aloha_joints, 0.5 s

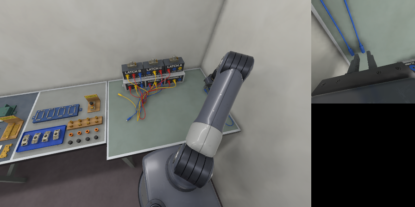R joints 40 67 55 14 48 -52, 570 -383 47, 26 1 -97, -5 100 0, 24. Torso joints 538. Base. Camera 12 137 753, 56 -12 -82, -20 -98 0
[0.705, 1.166, 0.954, 0.238, 0.843, -0.903, 0.22, 0.538, 0.000, 0.000, 0.000]

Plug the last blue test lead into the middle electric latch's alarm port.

[0.707, 1.231, 0.934, 0.255, 0.807, -0.931, 0.22, 0.538, 0.000, 0.000, 0.000]
